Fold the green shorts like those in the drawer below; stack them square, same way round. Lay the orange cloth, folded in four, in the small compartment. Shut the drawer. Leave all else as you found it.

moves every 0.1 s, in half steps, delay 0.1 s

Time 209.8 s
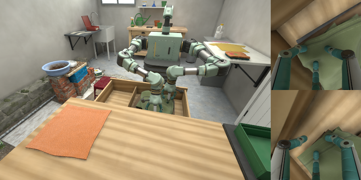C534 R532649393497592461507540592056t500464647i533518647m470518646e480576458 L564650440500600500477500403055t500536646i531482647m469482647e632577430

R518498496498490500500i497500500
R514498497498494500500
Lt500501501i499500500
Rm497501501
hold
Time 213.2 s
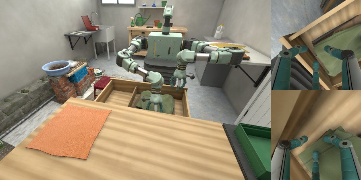C534 R531647393497588453507547588052t500466647i529517647m470517646e477574459 L578627445498600491477491403054t500535647i531482647m469482647e647561435

R491438541506506499500
R488436554512508499500
R478434558518510498500
R474436557520508498500
R467438553522508497500
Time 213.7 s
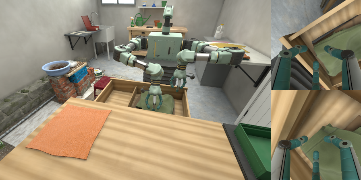C534 R529634403495591459512541590052t500466647i529517647m471517646e471564461 L578627445498600491477491403054t500535647i531482647m469482647e647561435

R459440553524506497500
R452440550524506497500
R448440549524506497500
R446446549522506497500
R443448548522506497500
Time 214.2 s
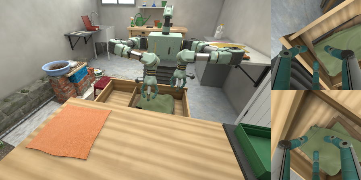C534 R520622414496597475517525595052t500466647i529517647m471517646e462554467 L578627445498600491477491403054t500535647i531482647m469482647e647561435

R443452546520506496500
R440454544520504496500
R438456543518504496500
R434458542518502498500
R433462540516504498500
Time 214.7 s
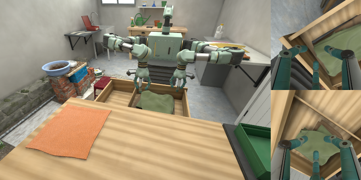C534 R507612424499599489521511597052t500466647i529517647m471517646e452548476 L578627445498600491477491403054t500535647i531482647m469482647e647561435

R435466537516504496500
R445472531512504497500
R456478524510502498500
R473486516
R486492509
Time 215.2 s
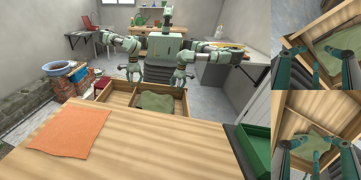C534 R495606431501600498523501597052t500466647i529517647m471517646e446545483 L578627445498600491477491403054t500535647i531482647m469482647e647561435

hold
hold
L503498512504500499500t500502500i502499500m498499500
L507498523508500498500t500503500
L513498538514500497500
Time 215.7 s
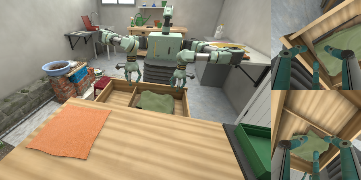C534 R494606431500600499523501597052t500466647i529517647m471517646e445545483 L578627446499600493477493403057t500537647i532482647m468482647e647561435

L517498547518500496500
L518500553520500498500
R500498502502500500500 L521502557522500497500
L519514555520500496500
L517526549518500496500
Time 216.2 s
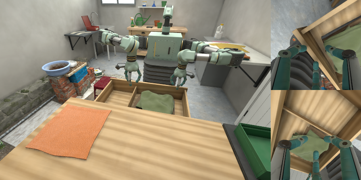C534 R494606431501600500523500597052t500466647i529517647m471517646e445545483 L582627457501600507477507403059t500538647i532481647m468481647e649564435

L512540534
L506546519
L502544508
L501538504
L501522504
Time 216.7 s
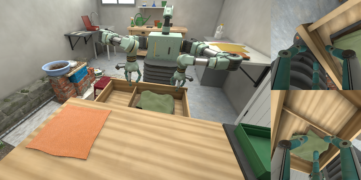C534 R494606431501600500523500597052t500466647i529517647m471517646e446545483 L584637462502599512477512403059t500538647i532481647m468481647e649572435

L500510502500500500500
hold
hold
hold
L497498497
L496498491
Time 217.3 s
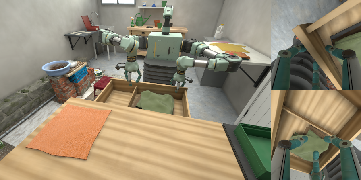C534 R494606431501600500523500597052t500466647i529517647m471517646e446545483 L584638461503599512477512403059t500538647i532481647m468481647e649573435

L495498487498500498500
L496498484
L496496482
L495496479498500500500
L494498475
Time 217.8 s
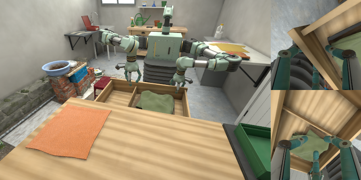C534 R494606431501600500523500597052t500466647i529517647m471517646e446545483 L583638458503599511477512403061t500538647i532479647m467479647e649572435

L492498467496500501500
L490498457494500501500
L487498450i501509499m502506499
L484496440493500504500i501513499m503511499
L483496436493500504500i501517499m503514499
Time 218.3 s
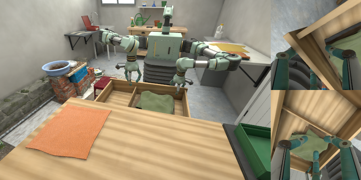C534 R494606432501600500523500597052t500466647i529517647m471517646e446545483 L582638452503599510477511403070t500538647i532468647m467469647e648571435

L483496436493500504500i500519499m503516499
L484496438i500521499m503518499
L484496438493500504500i499522499m504519499
L486496438i498522498m503520498
L486498438490500502500i498522498m503519498
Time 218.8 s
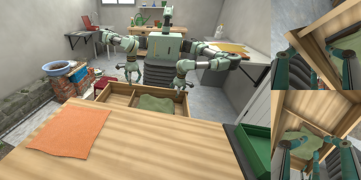C534 R494606432501600500523500597052t500466647i529517647m471517646e446545483 L579638442502600508477508403065t500538647i533474647m468474647e647570434

L486498438490500502500i498522497m503519497
L486498440i497520497m503519497
L486498438491500504500i498520497m502519497
L486498438i498520497m502519497
L486498438491500504500m502518497
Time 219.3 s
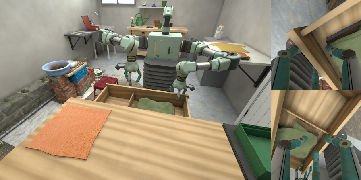C534 R494606431501600500523500597052t500466647i529517647m471517646e446545483 L577638432502600505477505403060t500538647i533480646m468481646e645569434

L487498441i498518497
L488498445492500502500
L487498452492500502500i498515497m501515497
L488498458m501514498
L492498463i498514497m501513498
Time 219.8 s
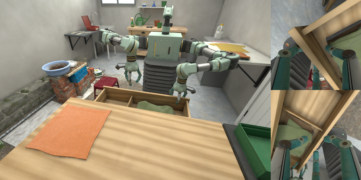C534 R494606431501600500523500597052t500466647i529517647m471517646e446545483 L575638423502600503477503403058t500538647i533484646m468484646e642568433

L493498469i497513497
L494498475495500503500m500512498
Li497512498m500511498
hold
Li497511498m500510499
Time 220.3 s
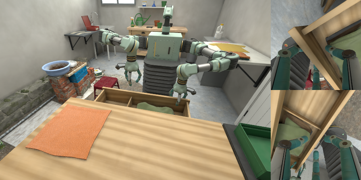C534 R494606431501600500523500597052t500466647i529517647m471517646e446545483 L574638421501600502477502403058t500538647i533483646m468483646e642568433

hold
L497498488t500496500i495507500m500505500
L500494500494500501500t500493498i492504498m508505498e504494501
L503490514492500502500t500485496i481510494m519510494e511490504
L504476519t500479492i472516487m529517487e511484504
L504458518495500503500t500487495i480512491m521513491e513476505
L500434508t500510504i512495505m487495505
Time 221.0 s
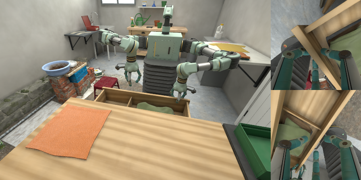C534 R493606431501600500523500597052t500466647i529517647m471517646e445545483 L575635423500600499477499403017t500520642i511490639m489491640e644566433

L497420505t500516506i523491509m476490508
L494414499t500515505i524490508m473489507
L491418496t500505501i508496501m491496501
L487424487t500499499i499500499m501500499
L483426477t500498499
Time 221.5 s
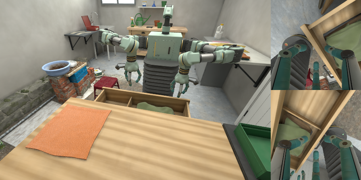C534 R494606431501600500523500597052t500466647i529517647m471517646e445545483 L573619422499600498477498403057t500535647i532482647m467482647e643555434

L479432472m504501500
L478436466
L481448470
L484460475i499500500
L491476486
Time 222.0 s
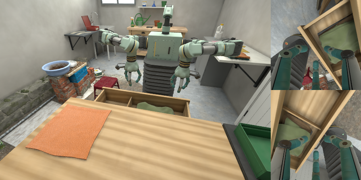C534 R494606431501600500523500597052t500466647i529517647m471517646e445545483 L569607415499600498477498403053t500534646i530483647m470483647e638548434

hold
hold
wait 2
B502496500
B507488500
B512478500
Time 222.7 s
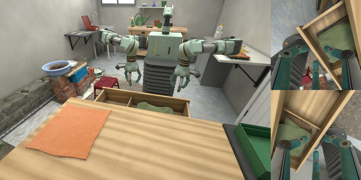C534 R493606431500600500523500597052t500466647i529517647m471517646e444545483 L568605414499600498477498403052t500534646i529483647m471483647e635547433

B517469500
B521461500
B526454500
B529448500
B532443500
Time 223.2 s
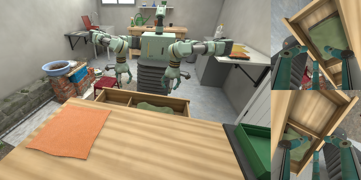C534 R473606425501600500523500597052t500466647i529517647m471517646e422545476 L548606409499600498477498403052t500534646i529483647m471483647e613547427

B534439500
B535436500
R498498502 B536435500
B536435500
B536436500
